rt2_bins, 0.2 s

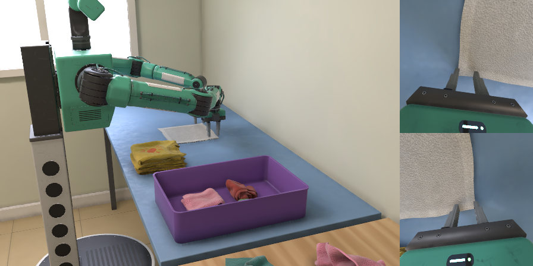R 645 94 26, -1 0 -100, 100 -1 -1, 35. L 648 310 26, 0 0 -100, -100 0 0, 35. Base. Camera -58 -1732 740, 31 89 -34, 94 -33 -2

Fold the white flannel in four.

0 128 128 124 128 128 128 173 129 128 125 128 128 128 175 128 128 128
